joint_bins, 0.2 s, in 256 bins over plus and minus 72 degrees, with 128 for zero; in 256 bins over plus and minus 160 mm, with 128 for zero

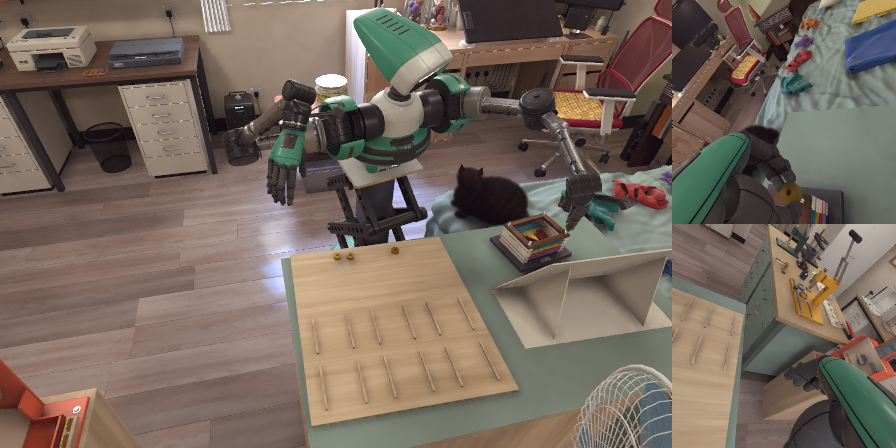R joints 131 102 -70 128 -100 115 -126, 327 -449 309, 0 0 -100, 76 -65 0, 96, tips 15 -12 123, 21 106 124, 4 106 125, -13 107 122, -28 104 102. L joints 120 26 -120 61 95 -112 146, 590 295 120, 1 0 -100, 50 -87 0, 17, tips 15 -30 124, 23 -63 125, 6 -62 125, -10 -43 56, -22 -42 51. Torso joints 191. Base. Camera 1133 -711 925, -68 32 -66, 42 91 0

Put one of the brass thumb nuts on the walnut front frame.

128 128 128 128 128 128 128 255 128 128 128 128 128 128 128 128 128 128 128 128 128 128 128 128 128 128 128 128 128 128 6 128 128 128 128 128 128 128 128 128 128 128 128 128 128 128 128 128 128 128
